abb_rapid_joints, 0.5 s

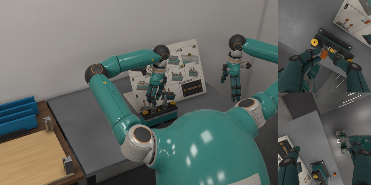R joints 101 109 -38 131 124 -103 -114, 336 -313 188, -1 0 -100, -98 18 1, 126, tips 0 -75 146, 12 74 147, -12 74 147. L joints 136 45 -77 102 -68 98 30, 432 16 152, -2 10 -99, 55 -83 -9, 21, tips 0 20 145, 12 -19 147, -12 -17 146. Torso joints 345. Base. Camera -696 543 1060, 76 -30 -57, -37 -93 0
T_ROB_R: MoveAbsJ [100.7,109.0,-37.7,130.6,123.8,-102.8,-113.9], vmax, fine, tool0;
T_ROB_R: g_MoveTo 126.1;
T_ROB_R: Set_thumb [0.0,-74.9,145.6];
T_ROB_R: Set_index [11.5,73.7,146.7];
T_ROB_R: Set_middle [-11.5,73.6,146.7];
T_ROB_L: MoveAbsJ [136.0,45.2,-77.0,101.7,-68.4,97.6,30.2], vmax, fine, tool0;
T_ROB_L: g_MoveTo 21.1;
T_ROB_L: Set_thumb [0.0,20.0,145.2];
T_ROB_L: Set_index [11.5,-19.4,146.5];
T_ROB_L: Set_middle [-11.5,-17.2,145.9];
Set_torso [345.0];
Set_base [0.0,0.0,0.0];

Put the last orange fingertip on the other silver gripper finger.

T_ROB_R: Set_index [11.5,73.6,146.8];
T_ROB_L: MoveAbsJ [137.3,45.8,-75.9,101.7,-66.9,99.0,30.0], vmax, fine, tool0;
T_ROB_L: g_MoveTo 30.8;
T_ROB_L: Set_thumb [0.0,24.5,145.2];
T_ROB_L: Set_index [11.5,-23.3,146.4];
T_ROB_L: Set_middle [-11.5,-23.9,146.8];
Set_base [0.1,0.1,0.0];
